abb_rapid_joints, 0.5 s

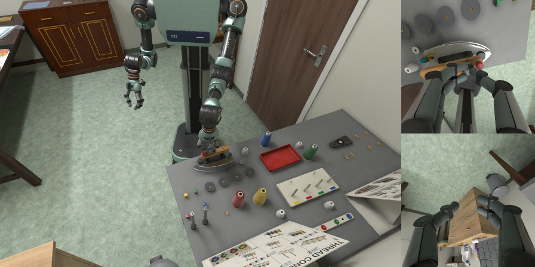R joints -15 8 138 0 -100 -64, 389 -279 188, 39 -11 -91, 36 93 5, 32, tips 0 -25 145, 12 24 147, -12 24 147. L joints 39 -9 62 -7 -101 106, 610 161 148, 0 0 -100, 21 -98 0, 2, tips 0 10 145, 12 -9 146, -12 -9 146. Torso joints 824. Base. Camera 1189 199 942, -65 -8 -76, -12 99 0
T_ROB_R: MoveAbsJ [-15.1,8.2,137.9,0.3,-99.8,-64.1], vmax, fine, tool0;
T_ROB_R: g_MoveTo 32.2;
T_ROB_R: Set_thumb [0.0,-25.2,145.1];
T_ROB_R: Set_index [11.5,24.0,146.6];
T_ROB_R: Set_middle [-11.5,24.0,146.6];
T_ROB_L: MoveAbsJ [39.4,-8.8,61.9,-7.1,-101.3,106.1], vmax, fine, tool0;
T_ROB_L: g_MoveTo 2.0;
T_ROB_L: Set_thumb [0.0,10.3,144.5];
T_ROB_L: Set_index [11.5,-9.1,146.1];
T_ROB_L: Set_middle [-11.5,-8.6,145.9];
Set_torso [824.1];
Set_base [0.0,0.0,0.0];

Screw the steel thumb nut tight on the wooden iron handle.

T_ROB_R: MoveAbsJ [-15.0,8.2,137.9,0.3,-99.9,-64.1], vmax, fine, tool0;
T_ROB_R: g_MoveTo 32.3;
T_ROB_R: Set_thumb [0.0,-25.5,145.2];
T_ROB_R: Set_index [11.5,24.4,146.7];
T_ROB_R: Set_middle [-11.5,24.4,146.7];
T_ROB_L: MoveAbsJ [39.4,-8.7,60.8,-7.1,-100.7,40.1], vmax, fine, tool0;
T_ROB_L: g_MoveTo 0.0;
T_ROB_L: Set_thumb [0.0,1.3,140.6];
T_ROB_L: Set_index [11.5,-1.9,143.1];
T_ROB_L: Set_middle [-11.5,-1.8,143.8];
